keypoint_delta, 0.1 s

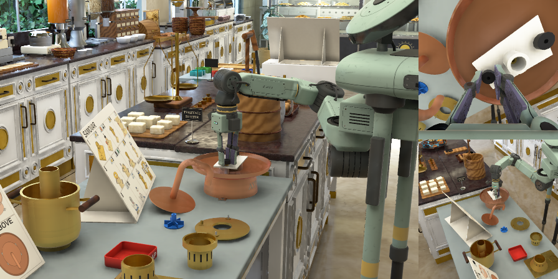R 56 545 1883, 0 100 0, 80 0 60, 24. Base. Camera 668, 0 25 97, 100 0 0

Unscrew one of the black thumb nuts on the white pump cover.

R501499499527500508472500491 B500500500
